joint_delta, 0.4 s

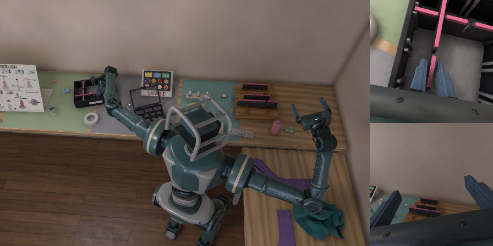R joints 29 77 34 113 -70 66 -14, 385 -356 1344, 82 57 -7, 56 -79 24, 110. L joints 56 78 -60 44 -126 86 96, 278 811 889, -35 44 -83, 78 62 0, 15. Torso joints 359. Base. Camera -608 -288 2424, 50 27 -82, 46 -89 -1

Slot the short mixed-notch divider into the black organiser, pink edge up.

R500499501500500501500500 L518509506512489521493507 B500500500
